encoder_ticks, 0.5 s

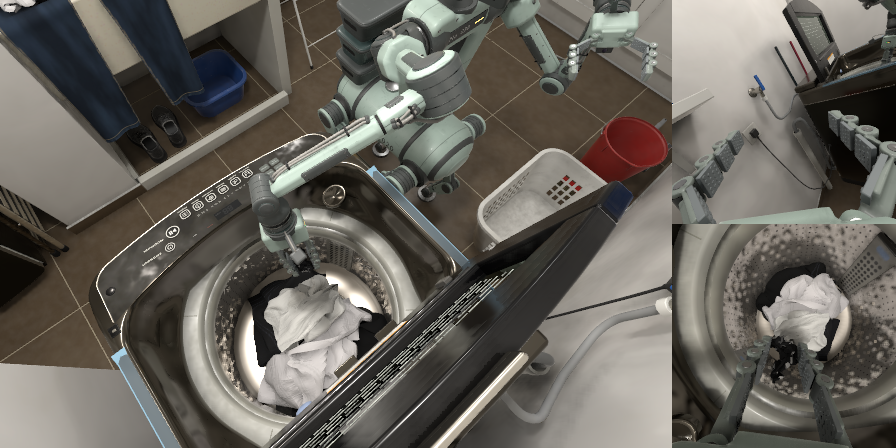R joints 131 25 97 92 -111 -76 90, 311 -681 838, 32 3 -95, -37 -92 -16, 38. L joints 42 21 -5 142 -115 79 -4, 458 29 1066, 56 -83 -7, -81 -52 -28, 116. Torso joints 230. Camera 540 -789 1632, -30 26 -92, 64 77 1
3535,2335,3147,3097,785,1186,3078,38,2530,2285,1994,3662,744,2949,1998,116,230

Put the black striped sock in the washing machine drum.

3481,2365,3228,3104,831,1268,3063,29,2538,2283,1987,3659,740,2951,2002,116,228
